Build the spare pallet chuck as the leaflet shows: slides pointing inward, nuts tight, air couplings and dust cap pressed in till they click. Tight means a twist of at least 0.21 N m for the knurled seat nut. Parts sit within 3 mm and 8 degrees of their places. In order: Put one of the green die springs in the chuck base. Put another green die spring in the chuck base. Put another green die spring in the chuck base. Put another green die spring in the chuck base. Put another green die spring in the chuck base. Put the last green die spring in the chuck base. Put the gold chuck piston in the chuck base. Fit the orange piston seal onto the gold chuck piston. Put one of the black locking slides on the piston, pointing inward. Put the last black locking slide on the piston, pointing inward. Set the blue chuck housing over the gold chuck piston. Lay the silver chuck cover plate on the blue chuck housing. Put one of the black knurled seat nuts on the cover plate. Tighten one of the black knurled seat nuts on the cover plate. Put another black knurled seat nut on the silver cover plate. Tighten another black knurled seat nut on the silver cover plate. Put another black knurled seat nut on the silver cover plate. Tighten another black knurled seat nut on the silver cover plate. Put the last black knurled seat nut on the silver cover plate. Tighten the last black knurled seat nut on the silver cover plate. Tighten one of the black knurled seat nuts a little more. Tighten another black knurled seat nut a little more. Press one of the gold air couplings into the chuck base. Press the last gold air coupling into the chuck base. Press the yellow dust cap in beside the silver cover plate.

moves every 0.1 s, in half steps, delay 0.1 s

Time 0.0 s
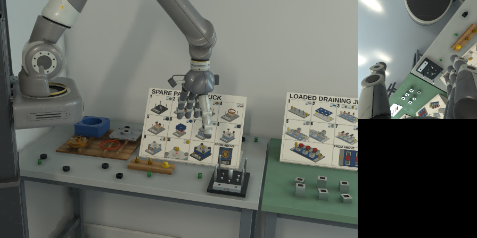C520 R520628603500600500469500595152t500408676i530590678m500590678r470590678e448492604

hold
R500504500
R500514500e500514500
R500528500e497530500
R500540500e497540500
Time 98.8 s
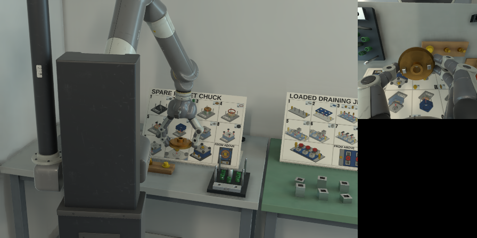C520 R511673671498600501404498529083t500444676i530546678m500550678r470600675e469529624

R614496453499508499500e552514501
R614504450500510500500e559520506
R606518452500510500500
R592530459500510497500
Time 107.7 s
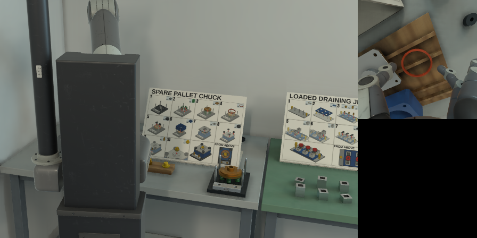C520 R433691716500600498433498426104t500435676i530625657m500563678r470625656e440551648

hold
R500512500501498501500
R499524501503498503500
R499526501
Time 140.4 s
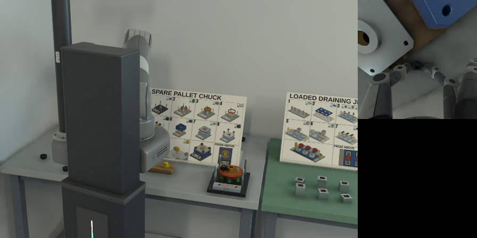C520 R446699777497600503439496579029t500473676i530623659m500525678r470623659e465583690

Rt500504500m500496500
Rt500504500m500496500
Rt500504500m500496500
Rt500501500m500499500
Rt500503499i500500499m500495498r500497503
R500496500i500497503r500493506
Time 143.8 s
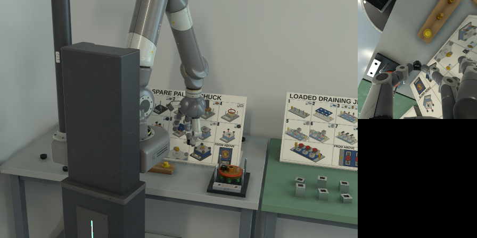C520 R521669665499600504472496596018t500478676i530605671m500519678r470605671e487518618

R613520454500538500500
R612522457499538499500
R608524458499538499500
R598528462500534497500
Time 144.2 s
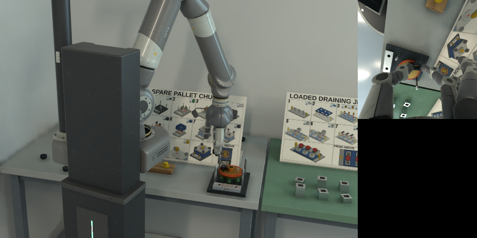C520 R545673654499600504501496600018t500478676i530605671m500519678r470605671e500522620

R581530470501528499500
R553530481500518500500
R523526493499508499500
R504518499
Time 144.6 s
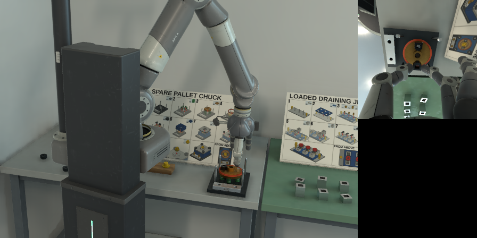C520 R563680647500600504522496597018t500478676i530605671m500519678r470605671e513529622

R500508500500500497500
R500502500
hold
hold
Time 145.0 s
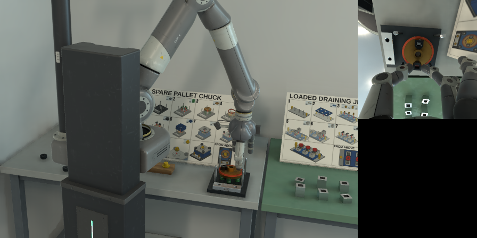C520 R564683647501600504523496597018t500478676i530605671m500519678r470605671e515530623

R499508501499502501500
R500518503500504503500
R501522501500502503500
R501516499
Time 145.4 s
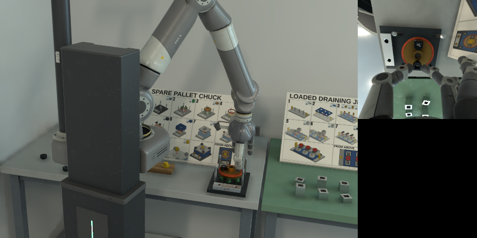C520 R563685647500600504524496597018t500478676i530605671m500519678r470605671e516531624

R500508500
hold
hold
R500502500m500496499
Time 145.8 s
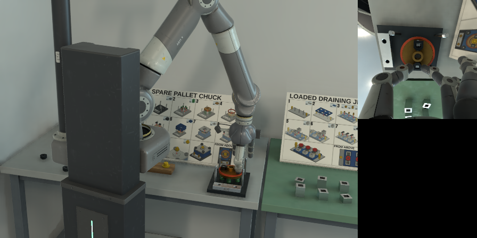C520 R564687647499600503524497597018t500478676i530605671m500519678r470605671e518533624

Rt500501500m500499500
Rt500499500m500501500
Rt500497500m500502500
Rt500496500m500503500
Rt500496500
hold
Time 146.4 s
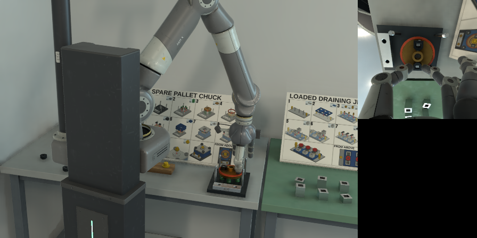C520 R564687647499600503524497597022t500476675i530605671m500522678r470605671e518533625

Rt500496501
R499498499
R499490499
R500482500i500502499r500502499
R500478500t500500499i500510494m500501500r500511493
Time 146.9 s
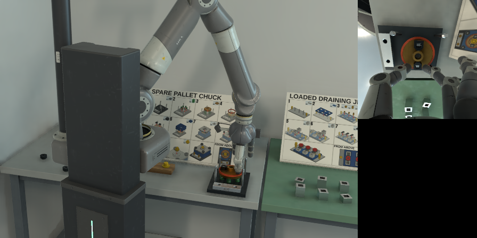C520 R564685647499600504524497597027t500472676i530605671m500523678r470605671e517532624

R500480500t500501500i500515490r500515490
R500486500i500515490r500514489
Ri500510493m500501500r500510492
Ri500506495
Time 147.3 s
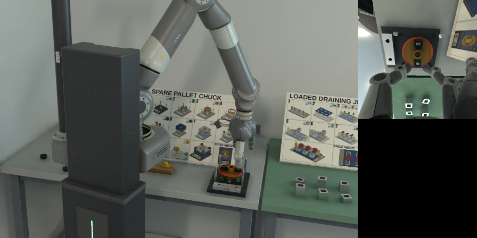C520 R563682647499600504524497597028t500473676i530618662m500524678r470619662e515530623

hold
Rm500501500r500503497
Rt500491503i500498502m500510503r500497502
Rt500469507i500488509m500527505r500487510
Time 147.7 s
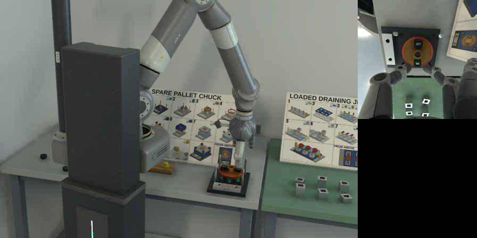C520 R563682647499600504524497597028t500473676i530621660m500525678r470623659e515530623

Rt500448503i500477514m500549503r500477514
Rt500443497i500478513m500551498r500481511
Ri500485508m500537496r500487507
Ri500490504m500523495r500490504
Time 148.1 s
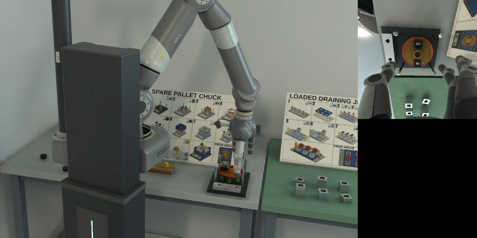C520 R563682647499600504524497597127t500424681i530598675m500574682r470599675e515530623

Rt500488496
Rt500494498
R499500501t500501499i500494501m500497499r500494501
R487496504t500504499i500494500r500494500
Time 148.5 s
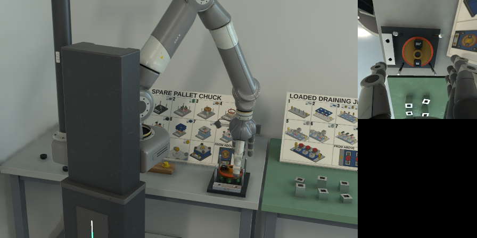C520 R563682647499600504524497597152t500407676i530591678m500590678r470591678e515530623

R474492507t500505500m500496500
R450486513500498500500t500504500i500497500m500498500r500497500
R424480521t500506502i500497501m500496501r500497501
R403476527500496500500t500501500i500499500m500498500r500499500
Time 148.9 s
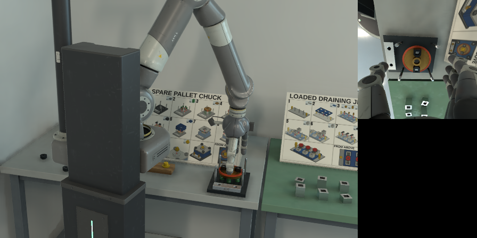C520 R558680649499600504524497597149t500413676i530585678m500585678r470585678e510528623

R390474530t500506502i500496501m500497501r500496501
R384476536500496500500t500498499i500501499m500501499r500501499
R385478540499496501500t500506502i500498501m500497501r500497501
R386480541499496501500t500497498i500501499m500501499r500501499
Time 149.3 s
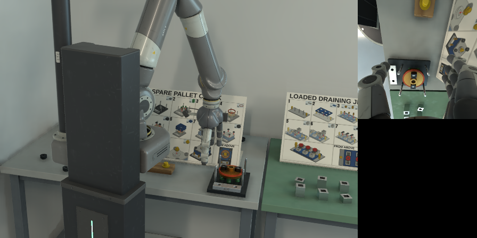C520 R531674657500600504521496598143t500416677i530582679m500582679r470582679e495521622

R386482541499496501500t500498499
R386482541499494501500i500501499r500502499
R388482543
R386482544501496501500i500501500m500501500
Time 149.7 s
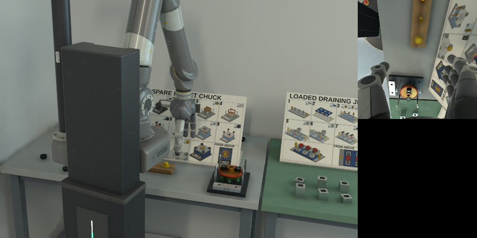C520 R509671665500600502518498598144t500415676i530583678m500583678r470583678e481517620

R386484541501494501500
R386484544500494503500
R387484549500496503500
R389486553500496503500
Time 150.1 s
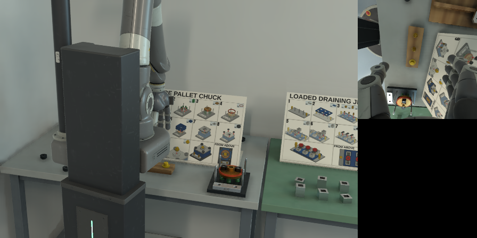C520 R484667675501600502515497599146t500415676i530584678m500584678r470583678e473516618

R391490556499496501500
R397496565
R400498572501498501500
R404502576
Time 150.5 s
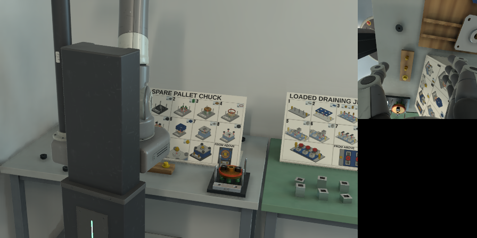C520 R458665690501600501512498599146t500414676i530584678m500584678r470583678e468518626

R411508581
R418514591500502503500
R425516596500504503500
R429520597501504501500
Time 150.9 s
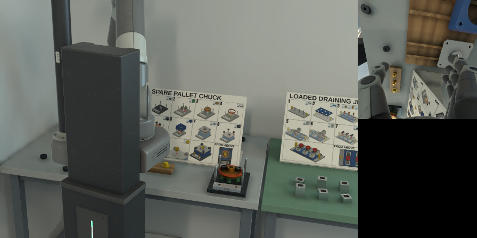C520 R439667709500600501513499599146t500414676i530584678m500584678r470583678e462525641

R430522599503504500500
R433524602503506500500
R435524600501506501500
R433526599501504501500
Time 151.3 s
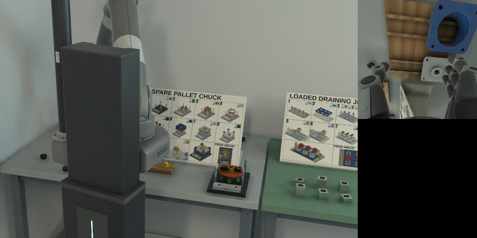C520 R424672731501600500517499598146t500414676i530584678m500584678r470583678e455537659

R436528596503504500500
R442528585503504500500
R451526571503504500500
R466520552
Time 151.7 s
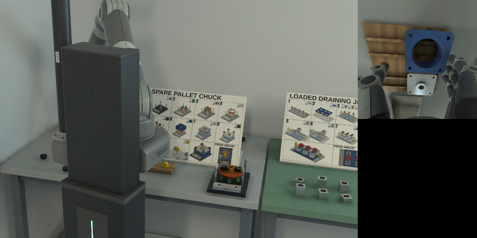C520 R410678750501600500520500598146t500414676i530584678m500584678r470583678e446554673

R480512532
R494504514
hold
R501500499501500501500
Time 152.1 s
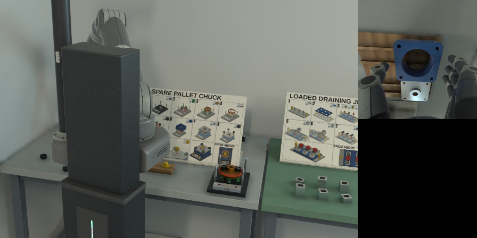C520 R406680757501600501521499598146t500414676i530584678m500584678r470583678e442563677

hold
R500500500
R501508501
R501518501501502501500
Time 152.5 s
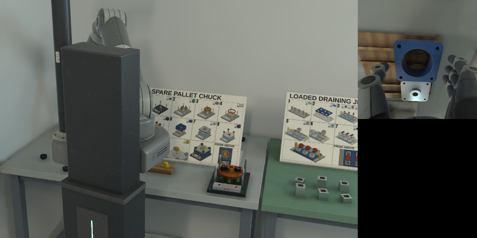C520 R406680756500600501521499598146t500414676i530584678m500584678r470583678e442563677

R503532503
R501538501
R501532501
R500520500
